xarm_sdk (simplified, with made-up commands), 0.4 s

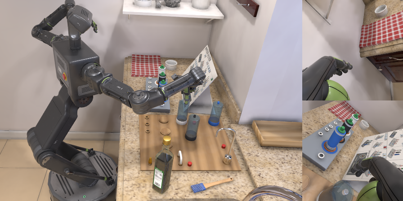R 430 -476 181, 0 1 -100, 52 85 0, 81, tips 15 -2 125, 23 95 125, 7 94 126, -10 40 66, -22 39 60. L 259 403 251, 0 -1 -100, -100 0 0, 96, tips 15 12 123, 21 -106 124, 4 -106 125, -13 -107 122, -28 -104 102. Base. Camera -466 -1403 1022, 48 67 -57, 83 -55 7
right.set_servo_cartesian([430.0, -475.8, 180.8, 179.7, -0.4, 148.5])
right.set_gripper_position(721)
right.move_thumb(15.2, -1.7, 124.7)
right.move_index(23.4, 95.1, 125.4)
right.move_middle(6.5, 94.4, 125.6)
right.move_ring(-10.1, 40.2, 66.1)
right.move_little(-21.5, 38.8, 59.8)
left.set_servo_cartesian([259.1, 402.9, 250.8, -179.8, -0.3, -89.9])
left.set_gripper_position(850)
left.move_thumb(15.0, 12.0, 123.1)
left.move_index(21.1, -105.7, 124.2)
left.move_middle(4.0, -106.2, 125.3)
left.move_ring(-12.5, -106.9, 121.5)
left.move_little(-28.1, -104.4, 102.2)
base.move(0.0, 0.0, 0.0)

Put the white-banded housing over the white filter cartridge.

right.set_servo_cartesian([431.0, -475.0, 175.5, 179.7, -0.4, 148.5])
right.set_gripper_position(700)
right.move_thumb(15.2, -0.1, 124.7)
right.move_index(23.4, 92.1, 125.4)
right.move_middle(6.5, 91.8, 125.6)
right.move_ring(-10.2, 40.1, 65.8)
right.move_little(-20.9, 38.9, 59.1)
left.set_servo_cartesian([259.3, 402.7, 250.9, -179.9, -0.4, -89.9])
base.move(0.2, 0.0, 0.0)
